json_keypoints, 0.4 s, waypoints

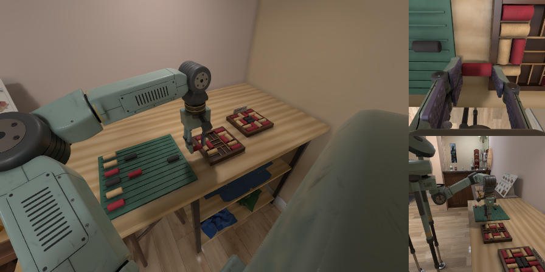R 540 -330 78, 0 1 -100, -26 -97 -1, 43. Base. Camera 217 -59 474, 55 -53 -65, -70 -72 0
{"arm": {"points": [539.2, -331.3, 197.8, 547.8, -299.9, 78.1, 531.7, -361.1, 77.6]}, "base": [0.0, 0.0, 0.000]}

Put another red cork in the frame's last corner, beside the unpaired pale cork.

{"arm": {"points": [487.0, -373.7, 188.9, 494.6, -345.3, 68.9, 479.6, -401.9, 68.9]}, "base": [0.0, 0.3, 0.000]}
